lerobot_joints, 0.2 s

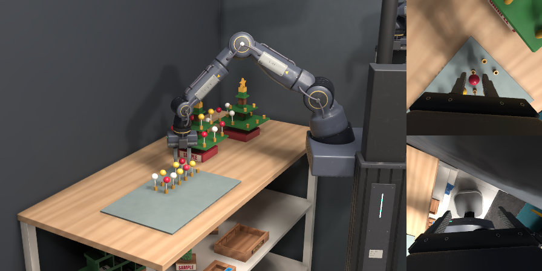R joints -24 9 5 103 -18 79 35, 358 -119 360, 0 0 -100, 0 -100 0, 110. L joints 81 40 -27 78 33 49 -107, 10 707 58, 7 1 -100, 20 -98 0, 37. Torso joints 572. Base. Camera -2098 464 962, 93 7 -35, 8 -100 0
{"right_j1.pos": -24.4, "right_j2.pos": 8.8, "right_j3.pos": 5.4, "right_j4.pos": 103.3, "right_j5.pos": -18.4, "right_j6.pos": 78.9, "right_j7.pos": 35.1, "right_grip.pos": 100, "left_j1.pos": 81.4, "left_j2.pos": 40.3, "left_j3.pos": -26.8, "left_j4.pos": 77.6, "left_j5.pos": 32.7, "left_j6.pos": 48.9, "left_j7.pos": -107.2, "left_grip.pos": 34, "t1.pos": 571.8, "forward.pos": 0.0, "left.pos": 0.0, "turn_left.pos": 0.0}

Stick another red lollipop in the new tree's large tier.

{"right_j1.pos": -24.4, "right_j2.pos": 8.8, "right_j3.pos": 5.4, "right_j4.pos": 103.3, "right_j5.pos": -18.4, "right_j6.pos": 78.9, "right_j7.pos": 35.1, "right_grip.pos": 100, "left_j1.pos": 81.3, "left_j2.pos": 40.2, "left_j3.pos": -26.8, "left_j4.pos": 77.6, "left_j5.pos": 32.6, "left_j6.pos": 49.0, "left_j7.pos": -107.1, "left_grip.pos": 19, "t1.pos": 571.8, "forward.pos": 0.0, "left.pos": 0.0, "turn_left.pos": 0.0}
